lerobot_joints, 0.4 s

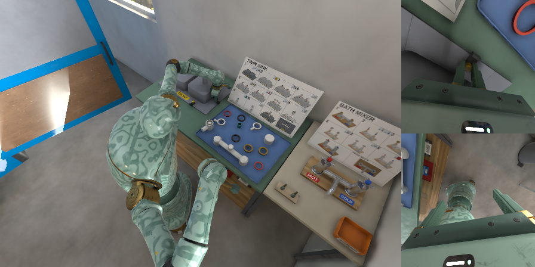R joints 137 50 -87 126 -99 123 -143, 366 -189 292, 0 0 -100, 0 -100 0, 110. L joints 79 100 -83 100 116 -86 11, 360 582 33, 0 0 -100, -24 -97 0, 15. Torso joints 218. Base. Camera 367 -426 1067, -8 56 -83, 100 10 -3
{"right_j1.pos": 136.8, "right_j2.pos": 50.0, "right_j3.pos": -87.4, "right_j4.pos": 126.3, "right_j5.pos": -98.7, "right_j6.pos": 123.2, "right_j7.pos": -143.1, "right_grip.pos": 100, "left_j1.pos": 79.0, "left_j2.pos": 99.7, "left_j3.pos": -83.0, "left_j4.pos": 100.0, "left_j5.pos": 115.9, "left_j6.pos": -85.5, "left_j7.pos": 11.1, "left_grip.pos": 13, "t1.pos": 218.0, "forward.pos": 0.0, "left.pos": 0.0, "turn_left.pos": 0.0}

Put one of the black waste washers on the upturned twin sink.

{"right_j1.pos": 136.7, "right_j2.pos": 50.0, "right_j3.pos": -87.4, "right_j4.pos": 126.3, "right_j5.pos": -98.7, "right_j6.pos": 123.1, "right_j7.pos": -143.1, "right_grip.pos": 100, "left_j1.pos": 79.1, "left_j2.pos": 100.0, "left_j3.pos": -82.3, "left_j4.pos": 100.2, "left_j5.pos": 116.6, "left_j6.pos": -86.7, "left_j7.pos": 11.5, "left_grip.pos": 23, "t1.pos": 218.0, "forward.pos": 0.0, "left.pos": 0.0, "turn_left.pos": 0.0}
